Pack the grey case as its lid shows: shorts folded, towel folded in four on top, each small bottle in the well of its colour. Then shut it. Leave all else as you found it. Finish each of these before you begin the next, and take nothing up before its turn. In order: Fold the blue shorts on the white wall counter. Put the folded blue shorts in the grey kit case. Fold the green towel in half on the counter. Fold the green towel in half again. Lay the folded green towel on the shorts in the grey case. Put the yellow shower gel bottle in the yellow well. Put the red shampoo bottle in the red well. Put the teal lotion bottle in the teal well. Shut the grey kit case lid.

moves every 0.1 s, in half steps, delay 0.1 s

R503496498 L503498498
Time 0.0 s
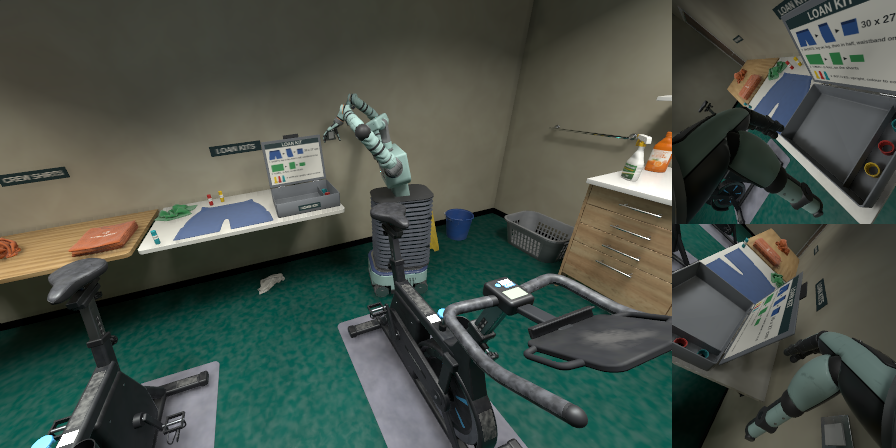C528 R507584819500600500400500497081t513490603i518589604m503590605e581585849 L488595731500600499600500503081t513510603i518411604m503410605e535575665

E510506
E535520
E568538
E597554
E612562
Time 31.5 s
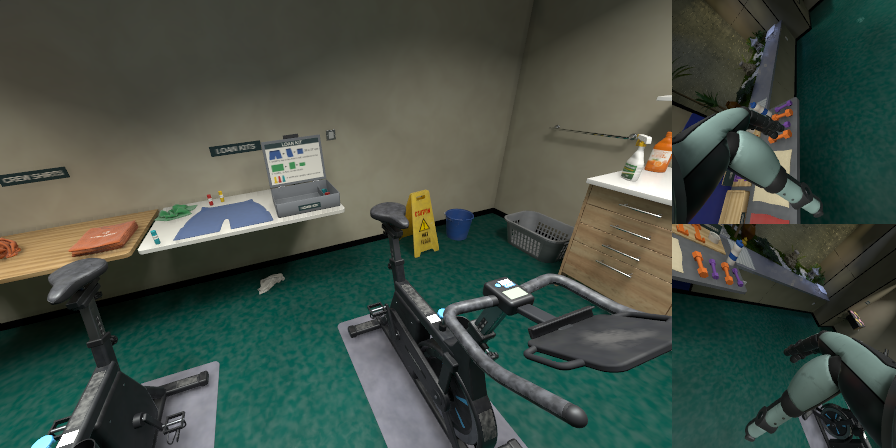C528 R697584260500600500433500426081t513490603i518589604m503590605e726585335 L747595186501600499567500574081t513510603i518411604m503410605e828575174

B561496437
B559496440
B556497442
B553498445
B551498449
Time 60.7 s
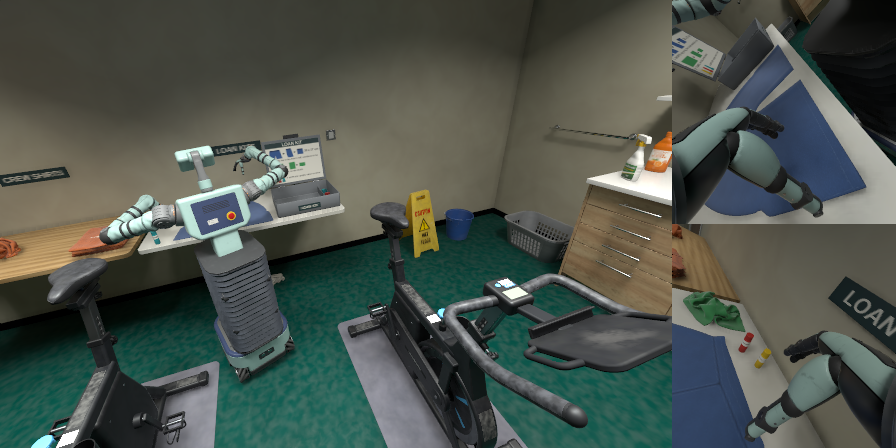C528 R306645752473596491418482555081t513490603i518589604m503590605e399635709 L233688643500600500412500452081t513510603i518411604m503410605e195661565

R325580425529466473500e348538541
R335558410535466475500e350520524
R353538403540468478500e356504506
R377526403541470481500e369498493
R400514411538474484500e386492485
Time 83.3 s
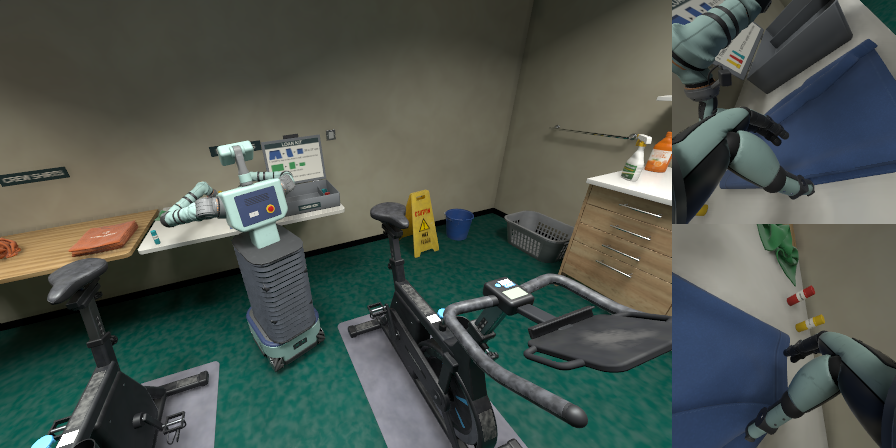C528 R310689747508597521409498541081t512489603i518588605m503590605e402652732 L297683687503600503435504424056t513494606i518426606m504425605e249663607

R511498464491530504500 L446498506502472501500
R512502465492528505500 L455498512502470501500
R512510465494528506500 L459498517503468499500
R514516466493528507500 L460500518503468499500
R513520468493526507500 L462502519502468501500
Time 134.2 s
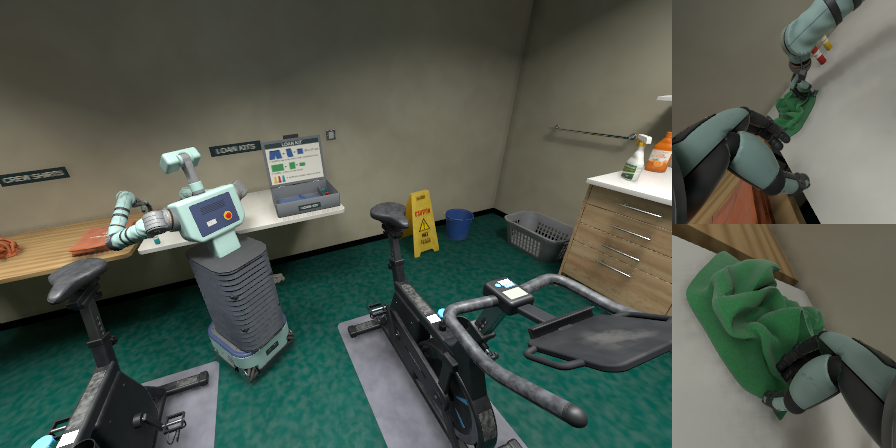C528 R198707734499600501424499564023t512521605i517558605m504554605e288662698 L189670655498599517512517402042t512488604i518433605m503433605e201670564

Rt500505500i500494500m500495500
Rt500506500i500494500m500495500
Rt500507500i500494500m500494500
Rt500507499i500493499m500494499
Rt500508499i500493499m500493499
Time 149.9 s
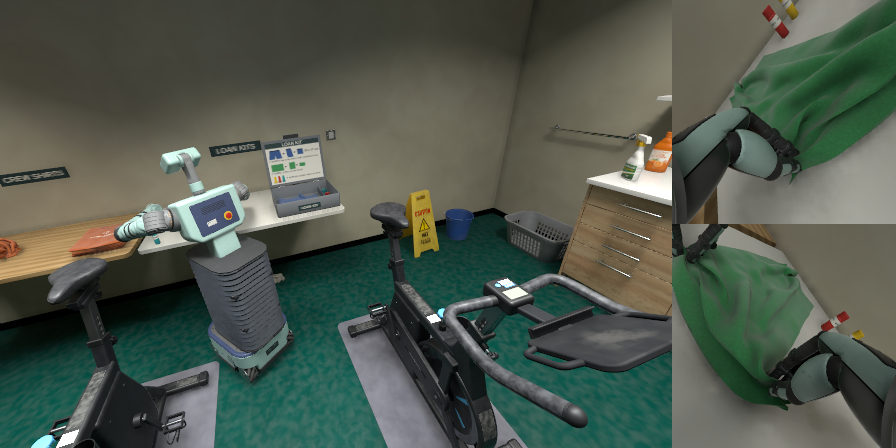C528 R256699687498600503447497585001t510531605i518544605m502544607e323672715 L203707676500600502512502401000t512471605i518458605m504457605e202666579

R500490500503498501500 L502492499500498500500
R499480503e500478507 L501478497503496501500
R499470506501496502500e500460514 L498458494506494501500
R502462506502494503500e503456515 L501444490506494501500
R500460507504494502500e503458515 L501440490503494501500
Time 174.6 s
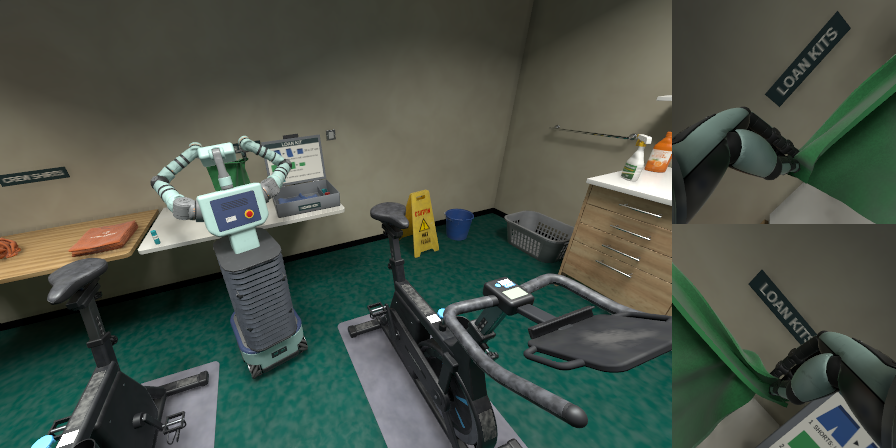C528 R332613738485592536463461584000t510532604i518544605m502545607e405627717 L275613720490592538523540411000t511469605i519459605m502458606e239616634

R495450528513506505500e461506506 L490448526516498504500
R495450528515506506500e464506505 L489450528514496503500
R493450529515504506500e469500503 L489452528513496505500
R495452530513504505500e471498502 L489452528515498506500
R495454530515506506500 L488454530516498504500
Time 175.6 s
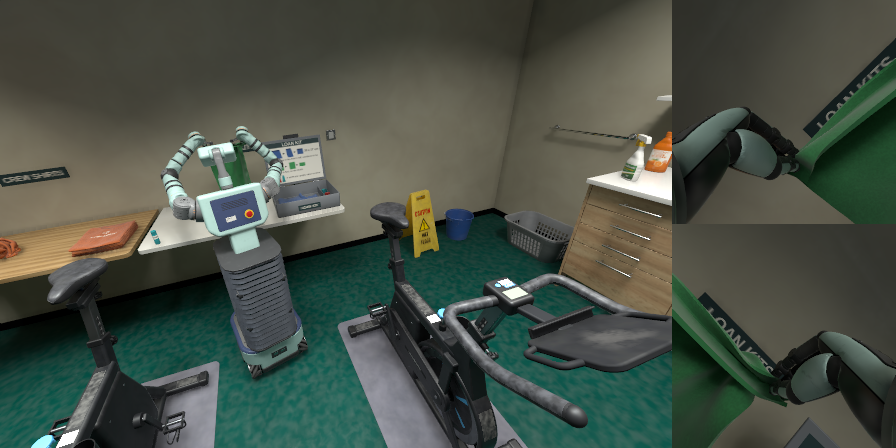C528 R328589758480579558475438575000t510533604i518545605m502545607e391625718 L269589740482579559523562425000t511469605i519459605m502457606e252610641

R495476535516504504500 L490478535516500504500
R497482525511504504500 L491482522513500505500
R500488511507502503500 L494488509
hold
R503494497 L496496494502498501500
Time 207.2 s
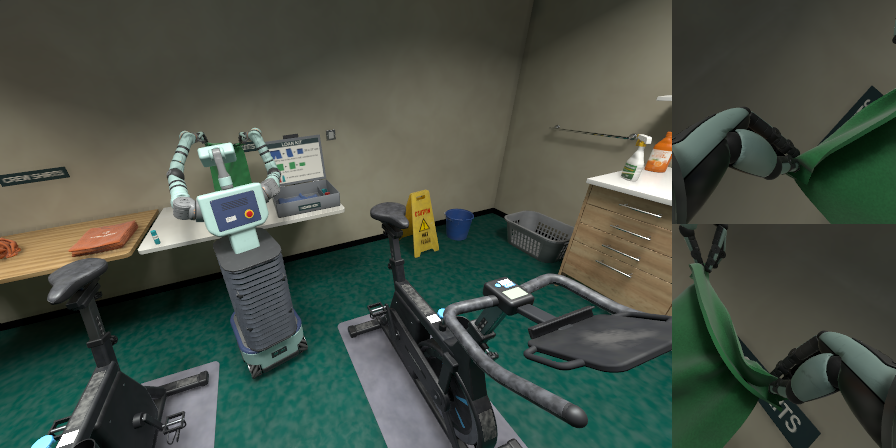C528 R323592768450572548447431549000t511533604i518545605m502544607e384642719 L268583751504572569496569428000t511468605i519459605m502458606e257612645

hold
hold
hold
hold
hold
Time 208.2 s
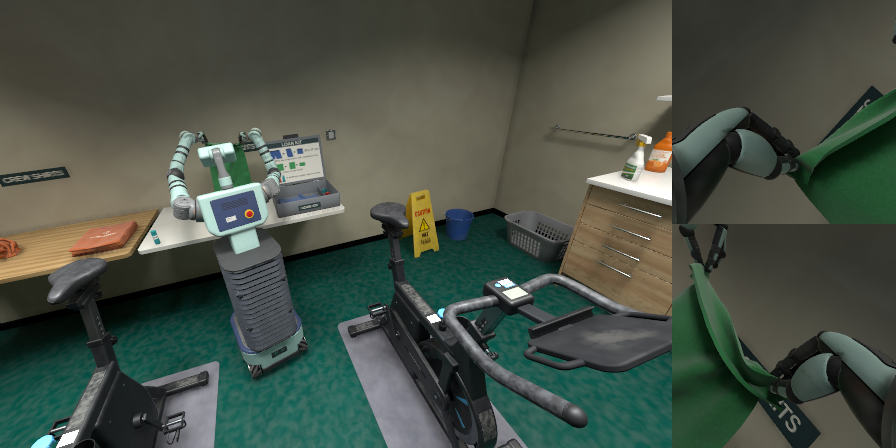C528 R323592768450572548447431549000t511533604i518545605m502544607e384642719 L268583751504572569496569428000t511468605i519459605m502458606e257612645

hold
hold
hold
hold
hold
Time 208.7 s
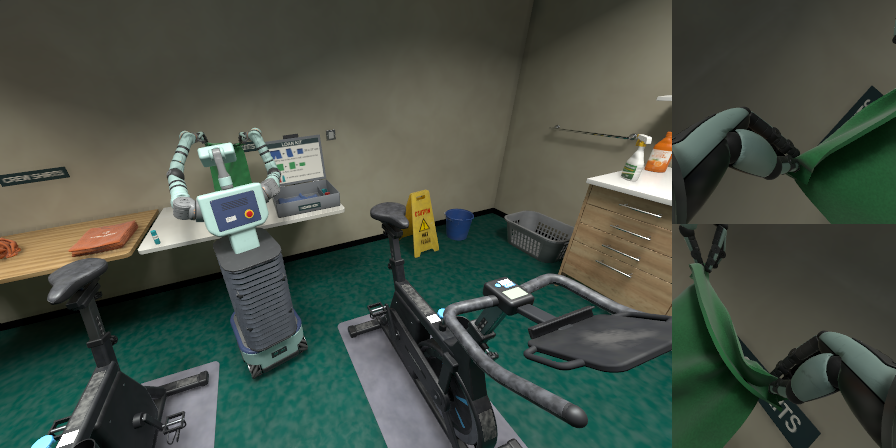C528 R323592768450572548447431549000t511533604i518545605m502544607e384642719 L268583751504572569496569428000t511468605i519459605m502458606e257612645

hold
hold
hold
hold
hold
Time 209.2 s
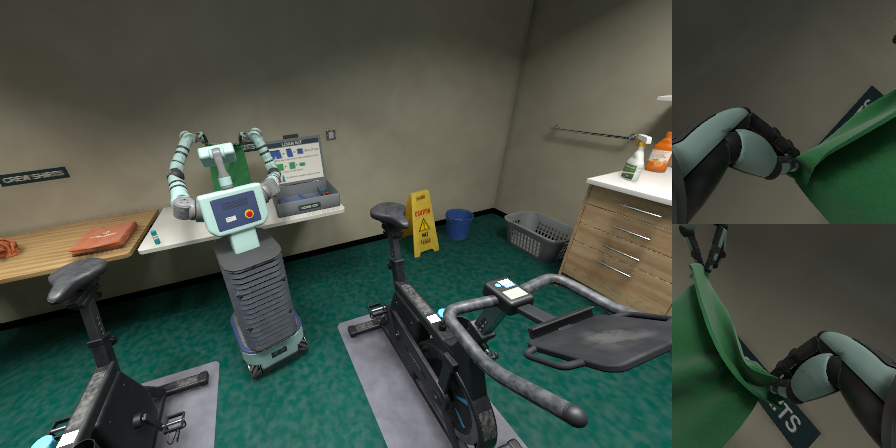C528 R323592768450572548447431549000t511533604i518545605m502544607e384642719 L268583751504572569496569428000t511468605i519459605m502458606e257612645

hold
hold
hold
hold
hold
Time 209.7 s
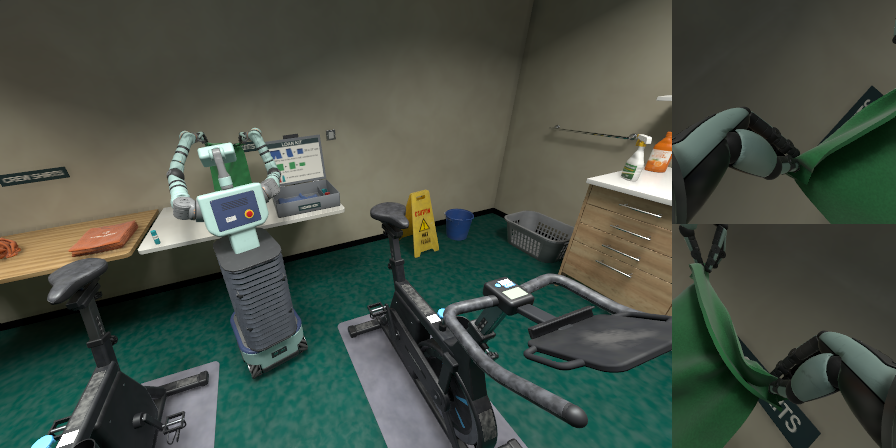C528 R323592768450572548447431549000t511533604i518545605m502544607e384642719 L268583751504572569496569428000t511468605i519459605m502458606e257612645

hold
hold
hold
hold
hold
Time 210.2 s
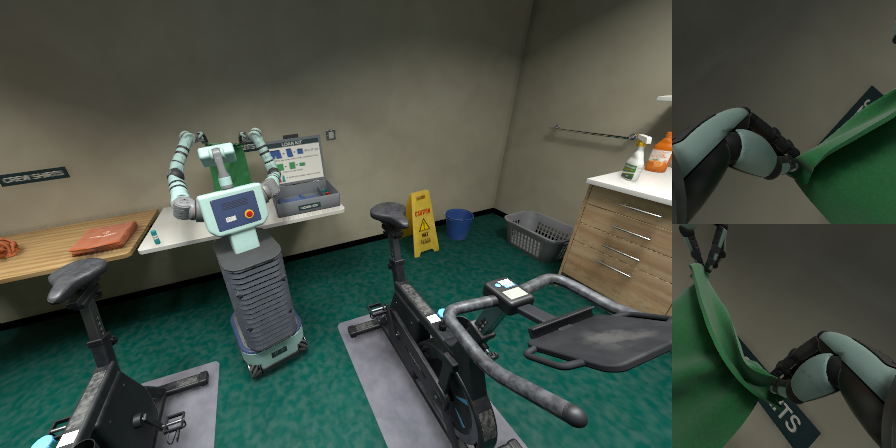C528 R323592768450572548447431549000t511533604i518545605m502544607e384642719 L268583751504572569496569428000t511468605i519459605m502458606e257612645

hold
hold
hold
hold
hold
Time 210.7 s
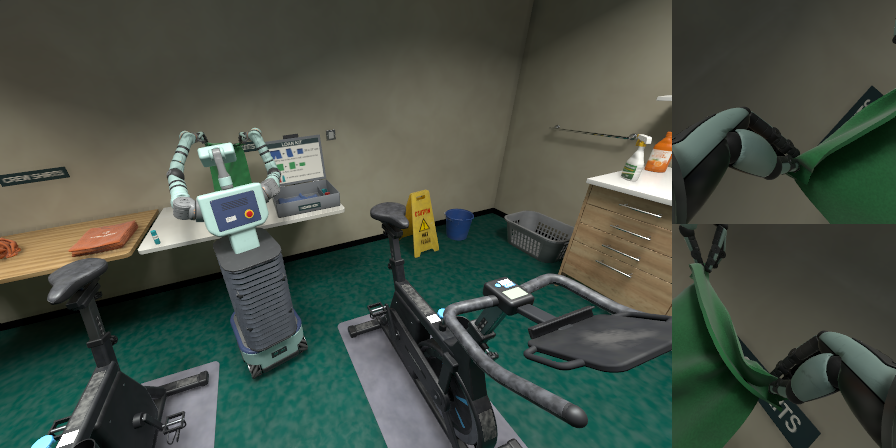C528 R323592768450572548447431549000t511533604i518545605m502544607e384642719 L268583751504572569496569428000t511468605i519459605m502458606e257612645

hold
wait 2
R510508465495500496500 L510508465494500500500
R517522436489500489500 L520522435485500500500
R517530429489500485500e519512501 L520532428482500502500
R518536434487500484500e517512500 L518538432480500501500
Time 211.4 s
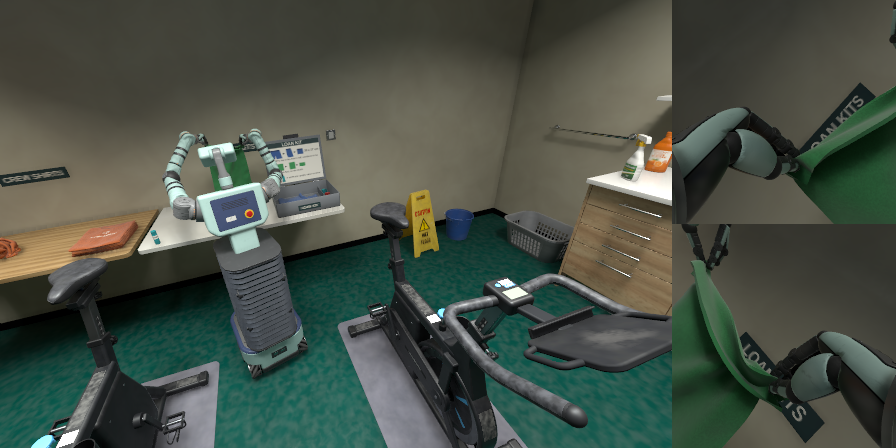C528 R325596759453577544444436552000t511533604i518545605m502544607e387643719 L271587743503577564496564423000t511468605i519459605m502458606e251614643

R517546440484500485500e528512500 L518546438478500500500
R516550444484498485500 L518552445478502500500
R517554446484498485500 L517554446478502500500
R514556448486500486500 L516554448480502501500
R514556449487500484500 L516556448480500501500
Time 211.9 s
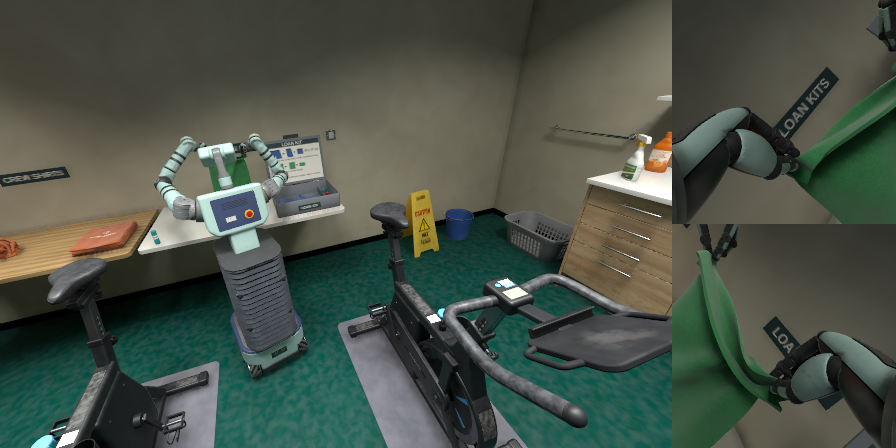C528 R330610743464587534437450559000t511533604i518545605m503544607e396646719 L276602727503587549496550413000t511468605i519459605m502458606e241619636

R514558449485498483500e535510494 L515558450478500500500
R515558452484498485500 L515560452478502500500
R514560454486500486500 L515560452480502501500
R512560453486500486500 L515560452480500501500
R513558451486498486500e529504492 L514560454478500500500
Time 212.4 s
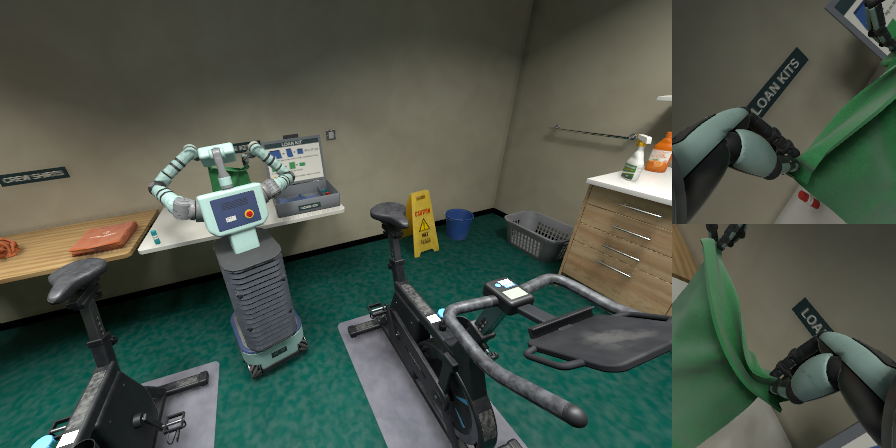C528 R334628730476594524432466564000t511533604i518545605m503544607e408648717 L280619713502594534495534406000t511468605i519459605m502458606e234623631

R513560451484498485500e526506493 L514560454478500500500
R512560453484500485500e524504493 L514560454478500500500
R514560454487500484500e523504492 L514560454478502500500
R514560454487500484500e520504493 L514560454480502501500
R512558453486500486500e515508495 L516560455480500501500
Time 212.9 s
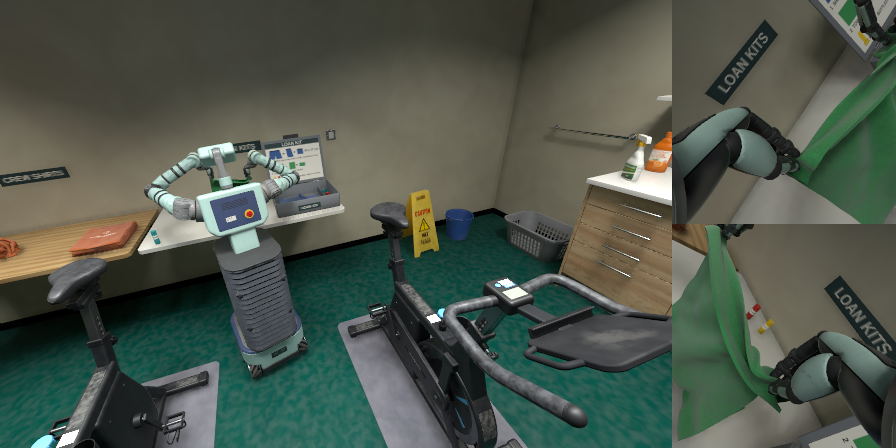C528 R338645717489599512428484567000t511532604i518544605m503544607e416649714 L284637701501599516495516401000t511469605i519459605m502458606e230626626

R511554457486500486500 L513554458480500501500
R508532475 L507532473
L503508488496500500500
R501498496498498499500
hold
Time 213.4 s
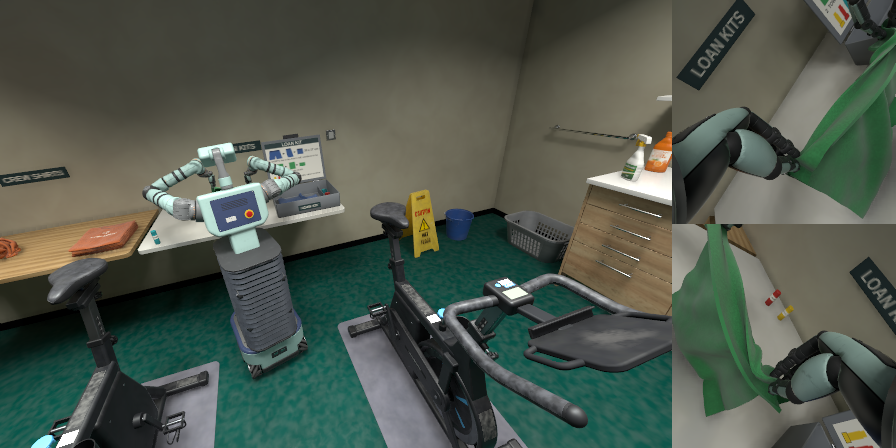C528 R340655710496600504427494568000t512532605i518544605m503544607e420650713 L286647693501600505495505400000t511469605i519459605m502458606e228628624

hold
hold
R499496497
L500496500
hold
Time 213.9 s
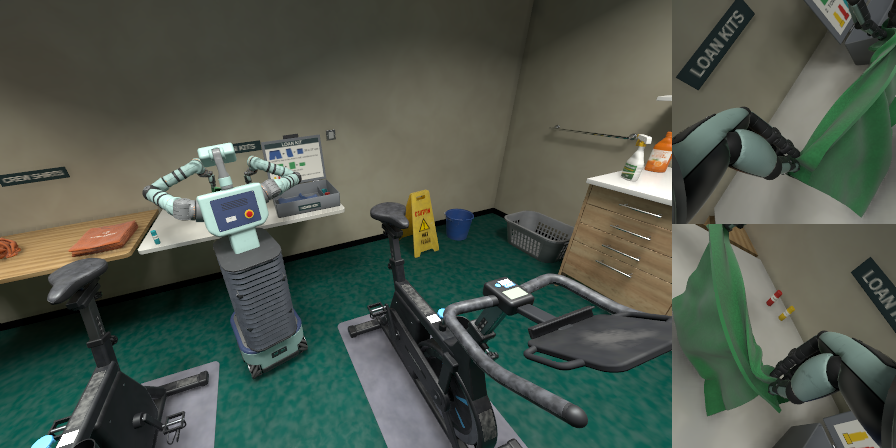C528 R340655710496600504427495568000t512532605i518544605m503544607e420650713 L286647693501600505495505400000t511469605i519459605m502458606e228627624

hold
hold
hold
hold
hold
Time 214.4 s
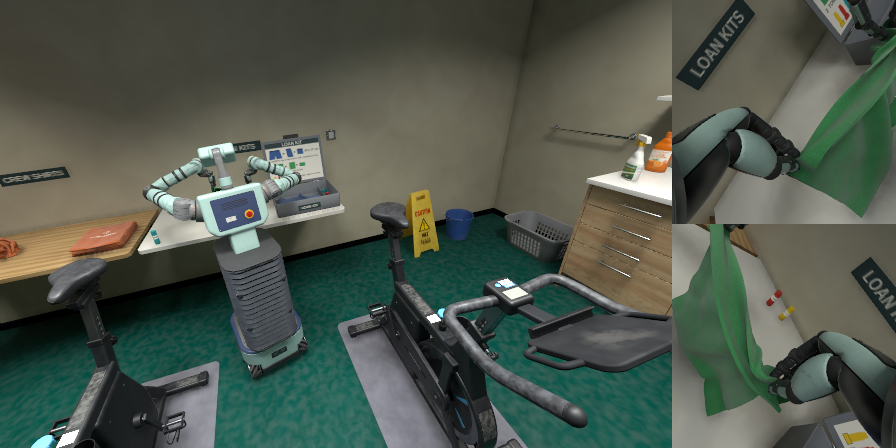C528 R340655710496600504427495568000t512532605i518544605m503544607e420650713 L286647694501600505495505400000t511469605i519459605m502458606e228627624

hold
hold
hold
hold
hold
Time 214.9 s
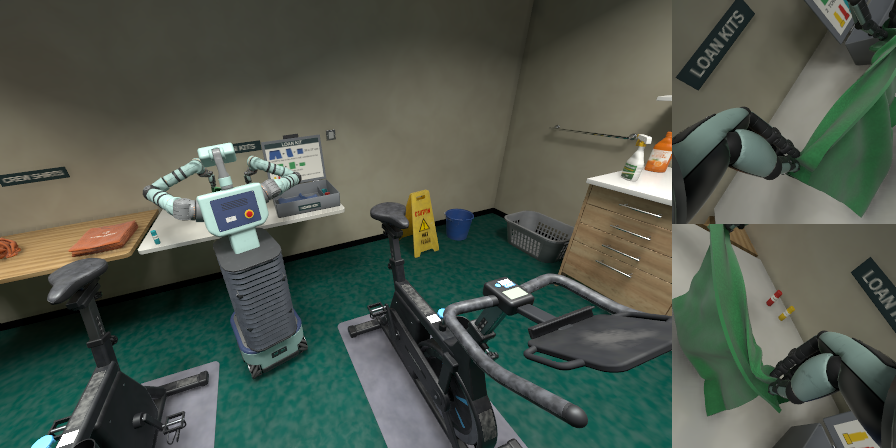C528 R340655710496600504427495568000t512532605i518544605m503544607e420650713 L286647694501600505495505400000t511469605i519459605m502458606e228627624

hold
hold
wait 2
R499504502500502500500 L497504501
R498512506500504500500 L496514505500498500500
R496520511500506500500 L494524510500496500500
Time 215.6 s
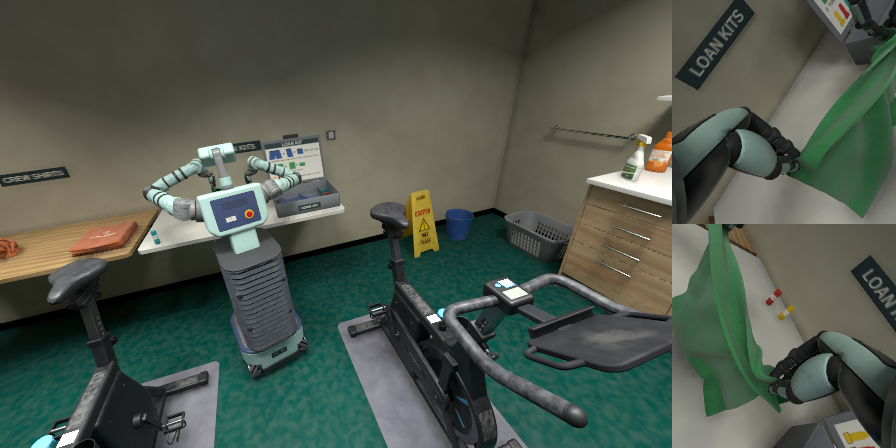C528 R340656711496600504427495569000t512532605i518544605m503544607e420650713 L285648694501600505495505400000t511469605i519459605m502458606e228628624

R494526515500508500500 L490530513500494500500
R494530515500508500500 L490532515500494500500
R494530515501508498500e488536497 L490532513500494500500
R494530515501510498500 L490534513502494501500
R494530515500510500500 L490534513502494501500
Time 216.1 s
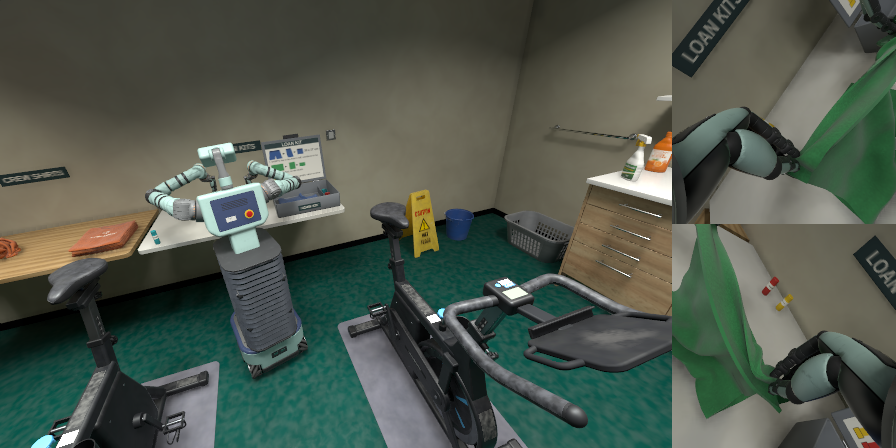C528 R338665716497600504433495574000t511532605i518544605m503544607e418657712 L283657699501600505501505400000t511469605i519459605m502458606e228633626

R494528515502508501500 L490534513500492500500
R494528515500508500500 L490532515500492500500
R494528515498508499500 L490532515498494499500
R493528517499510497500 L490532515497494501500
R493526517499510497500e485530494 L490532515497492501500e509530510
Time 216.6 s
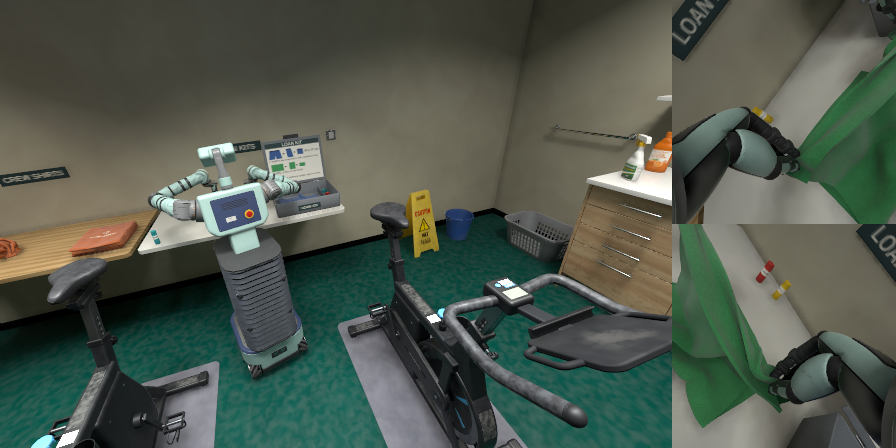C528 R336674721498600503439496579000t511532604i518544605m503544607e417665711 L280667704500600504508504400000t511469605i519459605m502458606e229640627

R493526517498510499500e485532494 L490532515498492499500e509530510
R493526517498510499500 L490532515498492499500
R493526517499508497500 L490534515497492501500
R493524517499508497500 L491532516497492501500
R495524517499510497500 L489532517498492499500
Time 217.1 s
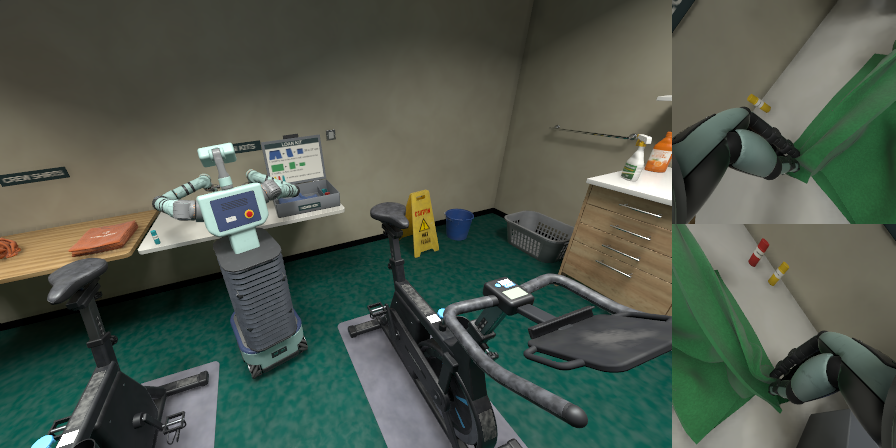C528 R334682726499600501447499585000t511532604i518544605m503544607e414671710 L278678709500600501515501401000t510469605i519459605m502458606e231646630

R495526517500510500500 L489532517500494500500
R493524519500510500500 L490530515500494500500
R493522519501510498500 L490530515500494500500
R495522517501508498500 L489532517500494500500
R495522517500508500500 L491532518502494501500
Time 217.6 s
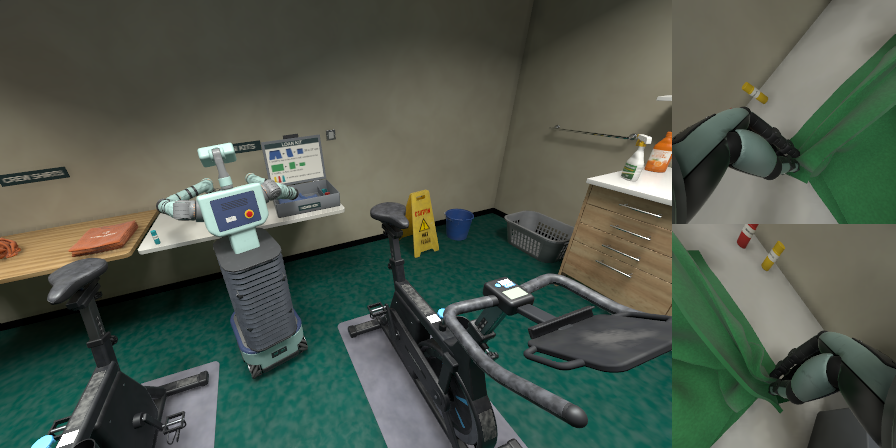C528 R332690732501600500455500589000t511532604i518544605m503544607e411675709 L275687714501600500521499402000t510469605i519459605m502458606e234652632

R494520519502508501500e487524490 L491530518501494503500
R496516516502508501500 L490524513
R496510509 L494516509500496500500
R499504504
hold
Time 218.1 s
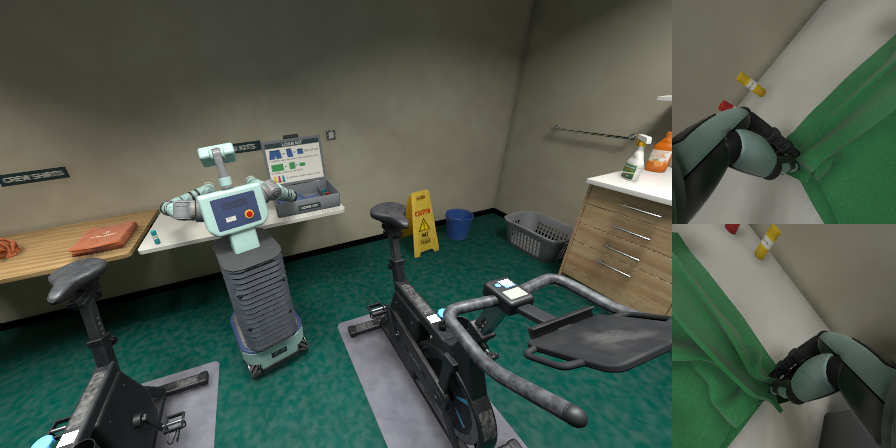C528 R330696736500600500460500592000t511532604i518544605m503544607e409680707 L273695719501600499526499403000t510469605i519459605m502458606e237656634

L499496497
R503494499500502500500
hold
hold
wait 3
Re504486506
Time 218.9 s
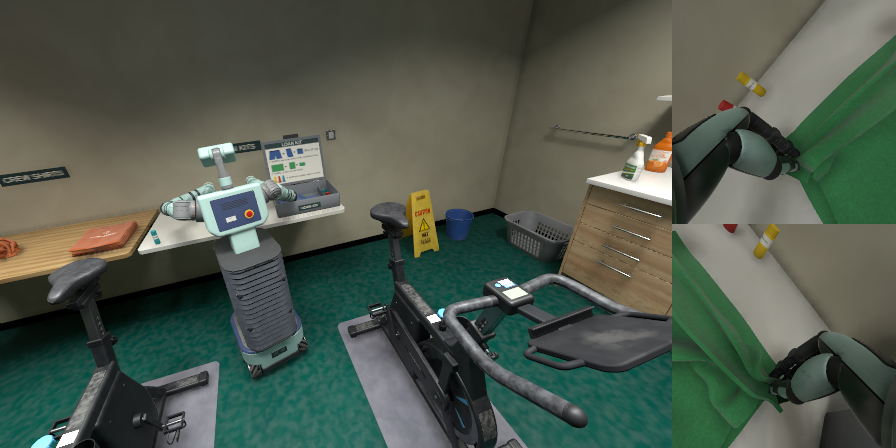C528 R331696736500600500461500592000t511532604i518544605m503544607e409680707 L273695719501600500526499404000t510469605i519459605m502458606e237656634

R499494497e517450522
Re524420531
Re523412529
R503494497e519412523
Re512414518
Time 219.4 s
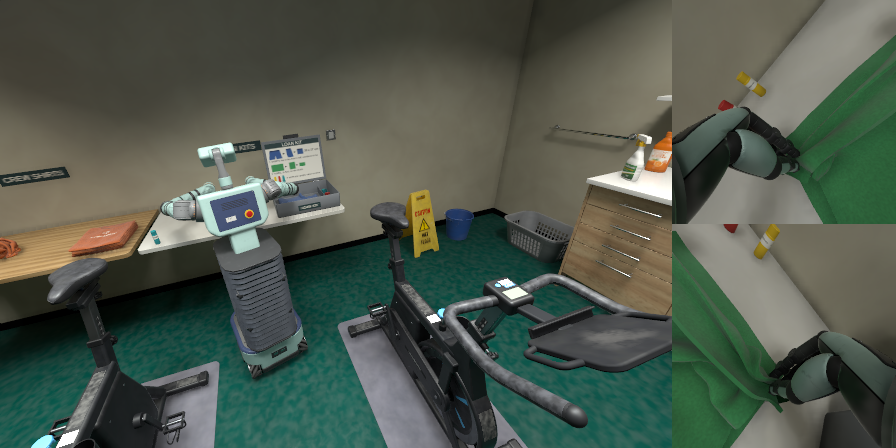C528 R330696736500600500461500592000t511532604i518544605m503544607e413665712 L273695719501600500526499404000t510469605i519459605m502458606e237656634

Re505418515
Re498424510
Re498446506
R503494499
R503496499
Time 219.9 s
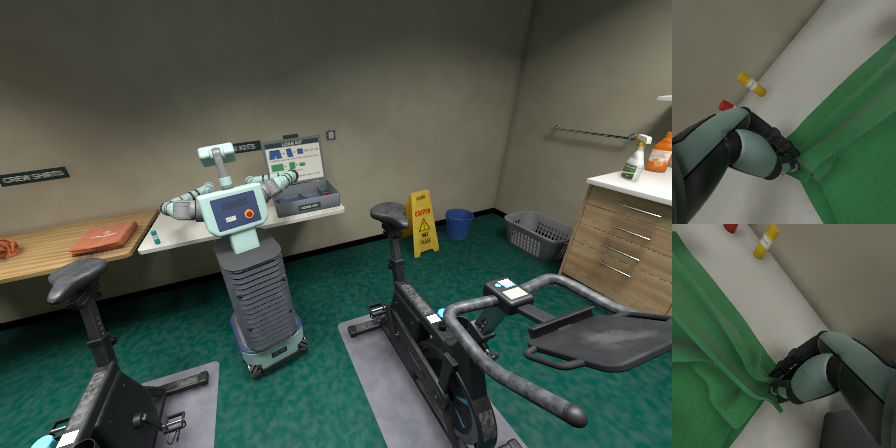C528 R330696736500600500461500592000t511532604i518544605m503544607e415645715 L273695719501600500526500404000t510469605i519459605m502458606e237656634

hold
hold
R501484496500498500500 L498484493502502501500
R503472493 L499472491
R504460491501496498500 L502458490500504500500
